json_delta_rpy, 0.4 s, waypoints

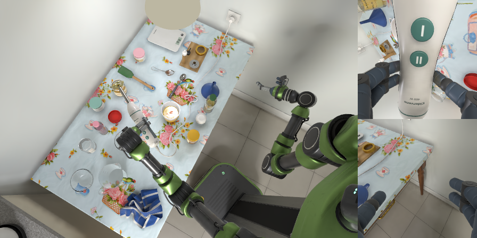R 361 -526 206, 62 -47 -63, -61 -80 0, 95, tips 0 -57 145, 12 55 147, -12 55 147. L 674 114 234, 21 -67 -71, 33 74 -59, 41, tips 0 28 144, 12 -29 146, -12 -31 146. Base. Camera 363 231 1264, 19 -24 -95, -73 -68 3

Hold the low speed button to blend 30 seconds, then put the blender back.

{"right": {"position": {"x": -0.3, "y": -0.1, "z": 0.0}, "thumb": {"thumb_x": 0.0, "thumb_y": -0.4, "thumb_z": 0.1}, "index": {"index_x": 0.0, "index_y": 0.4, "index_z": 0.0}, "middle": {"middle_x": 0.0, "middle_y": 0.4, "middle_z": 0.0}}, "left": {"position": {"x": 28.4, "y": -7.6, "z": 30.4}, "rotation": {"roll": -15.6, "pitch": 5.6, "yaw": 9.1}, "grip": 0.21, "thumb": {"thumb_x": 0.0, "thumb_y": -34.8, "thumb_z": -16.1}, "index": {"index_x": 0.0, "index_y": 29.0, "index_z": -10.1}, "middle": {"middle_x": 0.0, "middle_y": 30.9, "middle_z": -10.4}}}
